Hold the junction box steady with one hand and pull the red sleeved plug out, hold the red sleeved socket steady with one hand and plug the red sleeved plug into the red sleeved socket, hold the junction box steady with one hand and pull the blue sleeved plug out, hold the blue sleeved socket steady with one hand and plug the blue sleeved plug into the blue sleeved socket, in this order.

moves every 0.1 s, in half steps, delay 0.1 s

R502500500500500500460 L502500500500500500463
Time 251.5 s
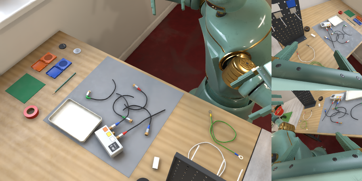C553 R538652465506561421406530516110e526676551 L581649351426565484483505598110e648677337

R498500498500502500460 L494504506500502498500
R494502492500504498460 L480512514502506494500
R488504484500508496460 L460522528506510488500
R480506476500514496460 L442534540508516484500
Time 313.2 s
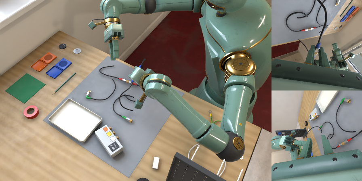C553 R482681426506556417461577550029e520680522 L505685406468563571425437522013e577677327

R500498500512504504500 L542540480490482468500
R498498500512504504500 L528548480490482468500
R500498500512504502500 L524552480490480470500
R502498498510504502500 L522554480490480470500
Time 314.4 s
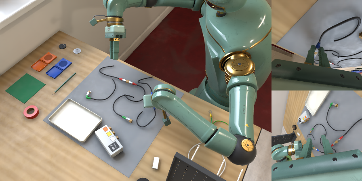C553 R481680426495575434461560570029e521667517 L523716393494588547401498490013e584679325

L504518500
L502512500
L500508500
hold
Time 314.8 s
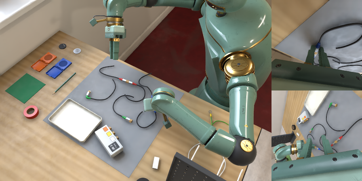C553 R481680426495575434461559571029e521667517 L524721393495589546401500488013e584679325

hold
hold
L500502500500500500516
hold
hold
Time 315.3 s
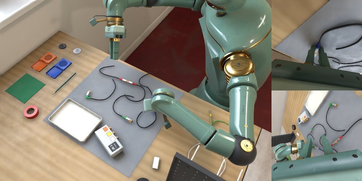C553 R481680426495575434461559571029e521667517 L524721393495589546401500488013e584680325

hold
hold
hold
hold
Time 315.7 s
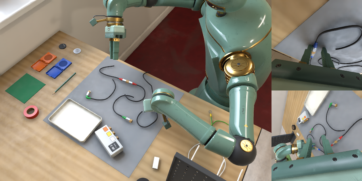C553 R481680426495575434461559571029e521667517 L524721393495589546401500488029e584680325

hold
L502494502
L504484502
R504498502 L504468502
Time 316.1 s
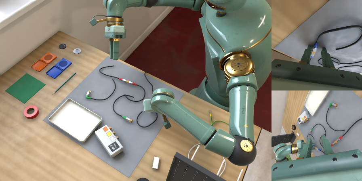C553 R481680426495575434461559571029e521667517 L524721393495589546401500488029e584680325

R508498504 L508454502
R514498510 L518440504
R522500518 L528428504
R528498522 L534424506
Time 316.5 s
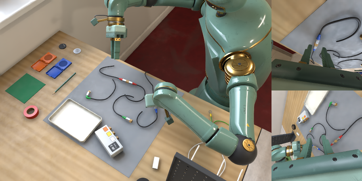C553 R482680427495575434461559571029e521667519 L526712393495589546401500488029e584677325

R528498522 L536426508
R524500518 L528442506
R516500512 L520462504
R508498506 L510482502
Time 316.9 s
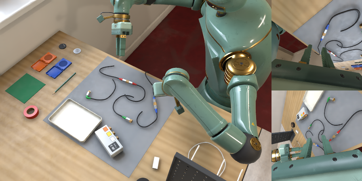C553 R488680431495575434461559571029e521669525 L533697394494589545401500488029e586674324

hold
hold
hold
L502498500
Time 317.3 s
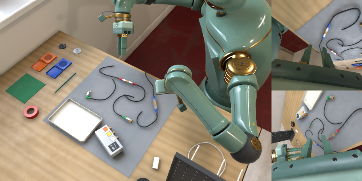C553 R489680432495575434461559571029e521669526 L534694394495589546401500488029e586674324

hold
hold
hold
hold
